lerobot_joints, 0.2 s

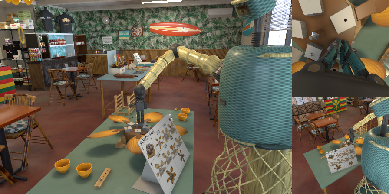R joints 131 67 22 117 -90 -57 50, 586 -461 893, 0 0 -100, -16 -99 0, 9. Torso joints 721. Base. Camera 752 985 1491, -14 -95 -27, -99 15 -2
{"j1.pos": 130.8, "j2.pos": 67.4, "j3.pos": 22.2, "j4.pos": 117.0, "j5.pos": -89.5, "j6.pos": -57.5, "j7.pos": 49.9, "grip.pos": 8, "t1.pos": 721.2, "forward.pos": 0.0, "left.pos": 0.0, "turn_left.pos": 0.0}

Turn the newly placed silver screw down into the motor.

{"j1.pos": 131.2, "j2.pos": 68.4, "j3.pos": 21.7, "j4.pos": 117.0, "j5.pos": -89.6, "j6.pos": -57.9, "j7.pos": 75.8, "grip.pos": 0, "t1.pos": 722.5, "forward.pos": 0.0, "left.pos": 0.0, "turn_left.pos": 0.0}
